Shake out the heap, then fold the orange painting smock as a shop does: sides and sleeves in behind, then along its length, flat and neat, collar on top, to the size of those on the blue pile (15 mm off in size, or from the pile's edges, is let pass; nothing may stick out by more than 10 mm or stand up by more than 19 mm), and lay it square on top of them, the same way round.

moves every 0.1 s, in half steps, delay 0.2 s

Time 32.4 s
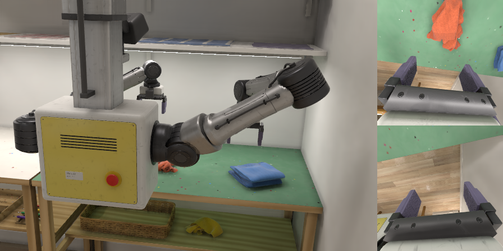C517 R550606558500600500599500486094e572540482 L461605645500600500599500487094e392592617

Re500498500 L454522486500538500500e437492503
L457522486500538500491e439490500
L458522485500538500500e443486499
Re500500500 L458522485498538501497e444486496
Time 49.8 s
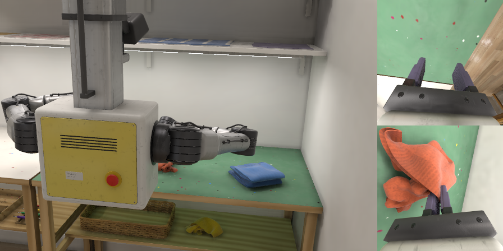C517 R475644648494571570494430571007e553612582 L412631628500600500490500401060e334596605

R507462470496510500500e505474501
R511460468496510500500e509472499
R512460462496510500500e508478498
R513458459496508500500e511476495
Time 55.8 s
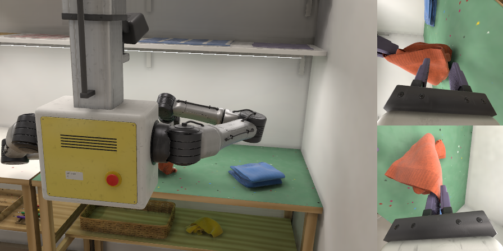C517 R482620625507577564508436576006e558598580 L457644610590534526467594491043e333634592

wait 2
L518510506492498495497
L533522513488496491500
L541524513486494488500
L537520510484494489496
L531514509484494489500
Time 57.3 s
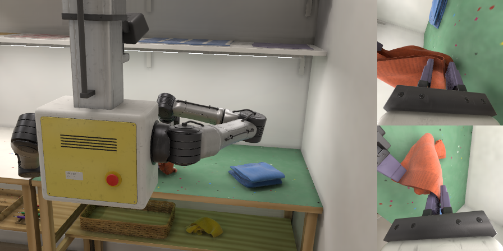C517 R482620625507577564508436576006e558598580 L473650615592527526480594472029e349647593

hold
hold
hold
hold
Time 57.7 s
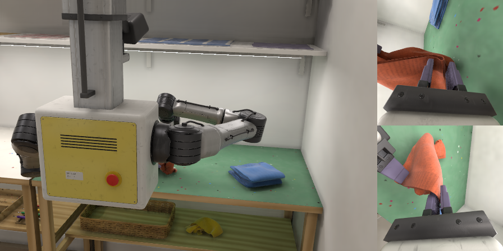C517 R482620625507577564508436576006e558598580 L474650615592527526480594472029e350647593

hold
R517504497 L503500501
R535508493 L505500501
R546512491 L510500501
R544514492 L510500501
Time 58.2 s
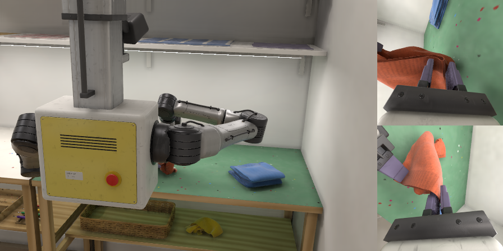C517 R484621625507577564508436576006e559598579 L474650615592528526480594472029e351647593

R538516493 L507500503
R535516493 L507500503
R534518494 L508500502
R533520492 L510500501
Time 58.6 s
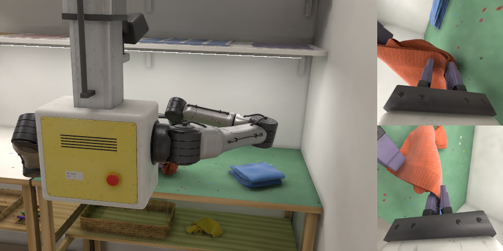C517 R494624623506577564508436576006e568600570 L476650616592528526480594472029e353647594

R531524493 L508498502
R530526491 L507498503
R527528491 L507498503
R527528491 L508498502
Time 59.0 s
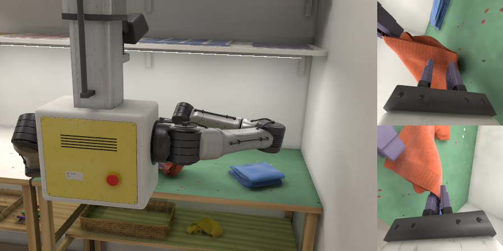C517 R500628621507577564508436576006e572602565 L478649616592527526480594472029e354647595

R525530492 L508498502
R523530491 L508498502
R513520494
hold
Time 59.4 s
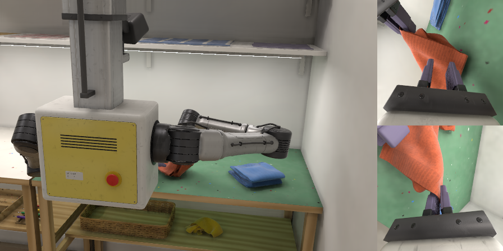C517 R505634619507577564508436576006e576605558 L479649616592528526480594472029e356647595

hold
hold
hold
hold
R514530492 L483492499492492507503
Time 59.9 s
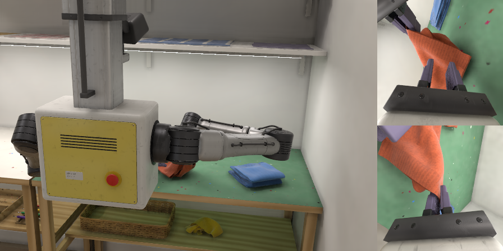C517 R506636619506577564508436576006e578606556 L479649617592527526480594472029e356647596

R526560484 L463486497487486513507
R530570480 L456484494483482515500
R528564481 L459486494482482513511
R527554486e513512467 L468488498481482514500
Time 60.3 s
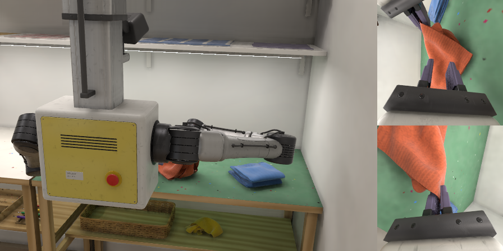C517 R510644617507577564508436576006e579608552 L475647616589535530477591465029e354646595

R523548488e509508473 L479490501482484516500
R518538491e508506479 L489492502483484515500
R514530492 L496494500483482515500
R510520494 L497496499482482516500
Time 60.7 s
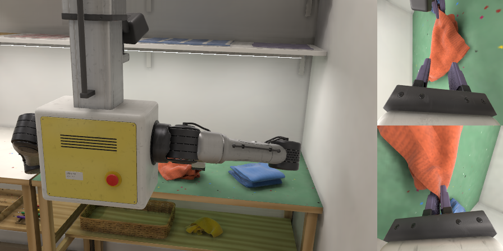C517 R515656614506577564508436576006e583612544 L468644616579550536473581449040e353644597

R507514496500500500530 L498498501482482516503
L498498501483482515500
L498498501483482515504
R500500500 L497496499481484514500
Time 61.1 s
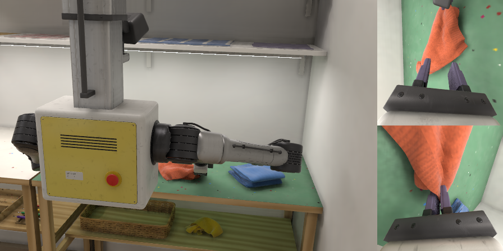C517 R517659613506576564508436576013e583613542 L468644616568563539472570435040e359642600

L497496499481484514500
L497498499483482515500
L497498499483482515500
L499498498483484515500
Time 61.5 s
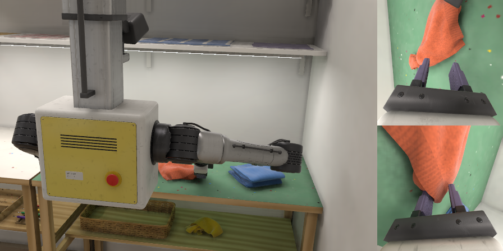C517 R517659613506576564508436576036e583613542 L467643616556574537474558423044e366639604

R499498498 L499498498482484516504
R499492494496500500500 L499498498482482516500
R498484485488500500505 L499500498483482515505
R498474478487500501500 L499498498483484515500
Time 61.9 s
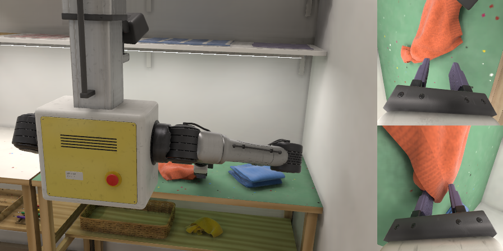C517 R516659613506577564508436576036e583613542 L467643615544583533478546414044e371637606

R497466472487500501508 L499498498481484514500
R498462473487500501500 L499498498481482514500e524472516
R498462480487500501500 L501500497483482515500e518458522
R503466489485500502500 L499498498483482515500e515454521
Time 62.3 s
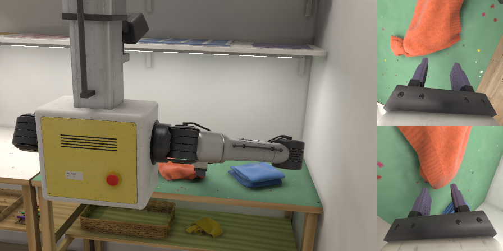C517 R516653608506582556509443582044e584609541 L467643615531591526485532406049e377635607

R510468494482502501503 L501498497483484515503e518456517
R522468494480502502500 L502498496482484516500e518456517
R531468493480502502500 L502500496481482514504e518458515
R541468494480502502500 L502500496482482513500e517458513
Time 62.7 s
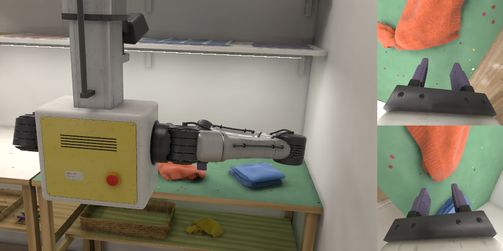C517 R518645605505589544510455589047e585603541 L467643614516597516496517402049e382623612

R547470493480504502503 L502498496483484515506e519458512
R552470494480504502500 L504500495482484516500e521460511
R552470494480502502500 L504500495482484513500e517464508
R533480496487500501500 L503498498489490509500
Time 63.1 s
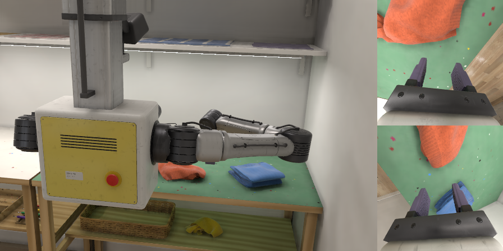C517 R526639604504594533513467593050e587599537 L467643613505600506506506400055e385617614

L500498500
R500500500 L497502499500500500500
hold
L504504500500498500500e501492502
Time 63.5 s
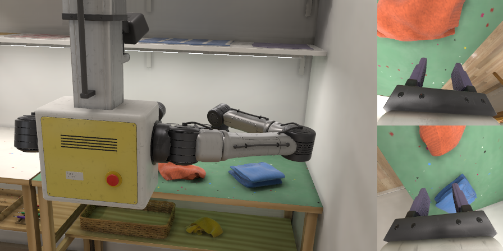C517 R532636603503597525513474596050e588597534 L468642613500600500512500401055e388612616

L523522495500494500500e517488501
L540542490500488500497e534496498
L547552485500484500500e543512493
L546552486500484500500
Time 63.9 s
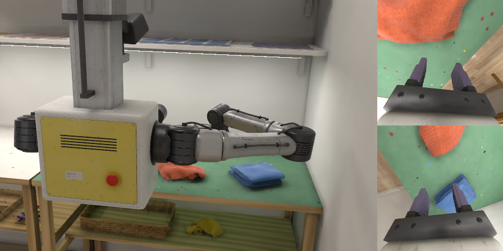C517 R532636603503597526513474596050e588597534 L472647612500600500517500401055e391611616

L539546491502486499500
L531542493502486499500
L522538494499484498500
L516534495499486498500
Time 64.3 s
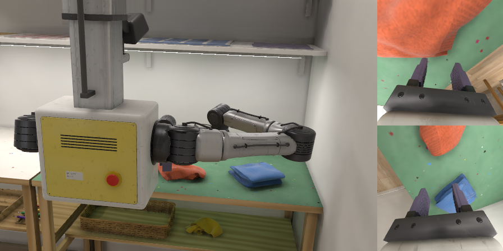C517 R532636603504597526513474596050e588597534 L479656610500600500526500403052e397615614

L508530498500492500497
L504528500
L503526501
L502524499
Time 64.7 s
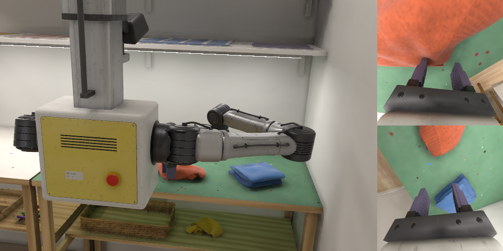C517 R532636603503597526513474596050e588597534 L482664609500600500534500406052e401620612

L502520499
L500516500
hold
hold
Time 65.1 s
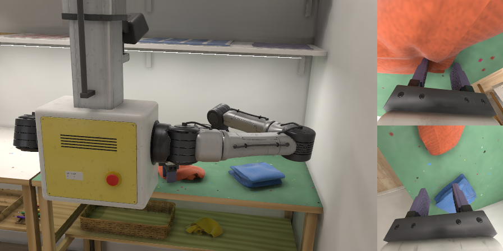C517 R532636603503597526513474596050e588597534 L483667609500600500534500406049e401622611

L499512498
hold
hold
hold
L499512498496500500494
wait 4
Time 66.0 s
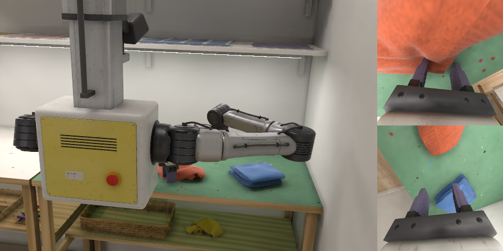C517 R532636603503597526513474596050e588597534 L483667609500600501534501406049e401622611

L501512495
L501512495496500500490
L501512495496500500490
L502512492496502500493
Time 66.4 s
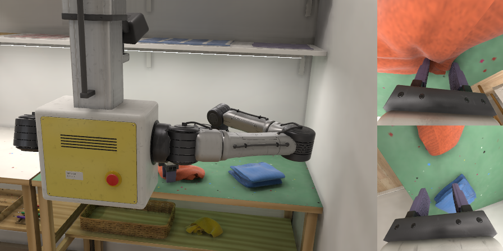C517 R532636603503597526513474596050e588597534 L483667610500600501535501406044e401622611

hold
hold
L501512490496502500490
hold
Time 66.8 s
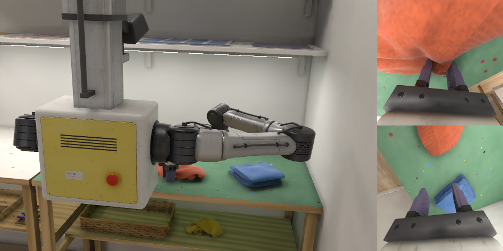C517 R532636603503597526513474596050e588597534 L482667610500600502535502406031e401622611

hold
L501510490496500500494
hold
L502510492496502500493
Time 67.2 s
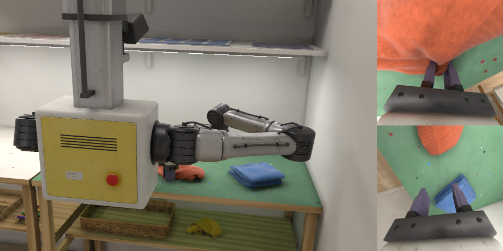C517 R532636603503597526513474596050e588597534 L482667610500600502535502406017e401622611

hold
L500510493497500499496
hold
hold
